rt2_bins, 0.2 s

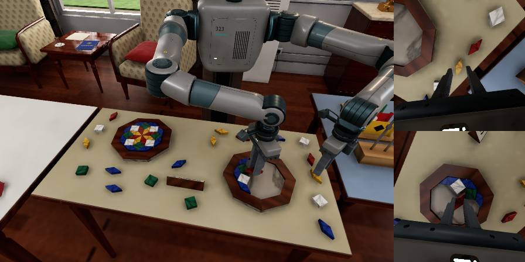R 627 60 63, 0 0 -100, -96 -27 0, 23. L 618 303 57, 0 -1 -100, -62 79 0, 41. Base. Camera 1112 -146 695, -73 0 -68, -1 100 1

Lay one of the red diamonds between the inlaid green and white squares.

0 128 127 127 128 128 128 254 128 127 128 128 128 128 173 128 128 128
